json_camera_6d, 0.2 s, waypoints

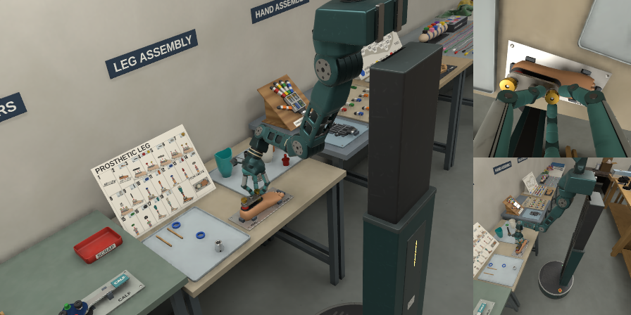R 81 132 1790, 13 86 50, 84 -36 40, 26, tips 0 -21 152, 18 10 152, -19 11 152. Base. Camera 1119, -14 -86 -50
{"arm": {"position": [0.081, 0.132, 1.790], "rotation": [-0.519, -0.366, 0.772, 0.844, -0.359, 0.398], "gripper": 0.026, "thumb": [0.000, -0.021, 0.152], "index": [0.018, 0.010, 0.152], "middle": [-0.019, 0.011, 0.152]}, "base": [0.000, 0.000, 0.000]}

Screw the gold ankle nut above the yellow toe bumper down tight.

{"arm": {"position": [0.081, 0.132, 1.790], "rotation": [-0.519, -0.366, 0.773, 0.845, -0.358, 0.397], "gripper": 0.030, "thumb": [0.000, -0.024, 0.152], "index": [0.020, 0.012, 0.152], "middle": [-0.021, 0.012, 0.152]}, "base": [0.000, 0.000, 0.000]}
